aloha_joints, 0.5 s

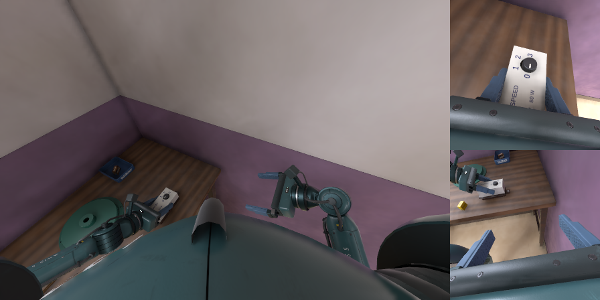R joints -22 7 7 135 -124 79 -57, 327 -125 185, 44 71 -55, 87 -49 6, 110. L joints -9 59 -43 111 -17 -16 -119, 372 225 43, 70 -41 -59, -50 -86 0, 57. Torso joints 494. Base. Camera 108 -6 640, 66 -5 -75, -7 -100 0
[-0.152, 1.034, -0.754, 1.942, -0.297, -0.275, -2.076, 0.52, -0.389, 0.121, 0.124, 2.364, -2.162, 1.382, -0.989, 1.00, 0.494, 0.000, 0.000, 0.000]

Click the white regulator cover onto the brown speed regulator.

[-0.151, 0.989, -0.755, 1.875, -0.324, -0.237, -2.077, 0.43, -0.381, 0.121, 0.120, 2.360, -2.167, 1.385, -0.984, 1.00, 0.493, 0.000, 0.000, 0.000]
